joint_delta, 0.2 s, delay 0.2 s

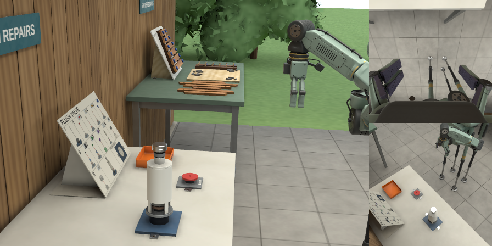R joints -90 113 48 111 -130 -116 -39, 511 145 303, 0 0 -100, 0 -100 0, 120. Torso joints 573. Base. Camera 699 1735 691, 12 -95 -29, -99 -13 2

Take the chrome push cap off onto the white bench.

R497494506512504508499500 T531
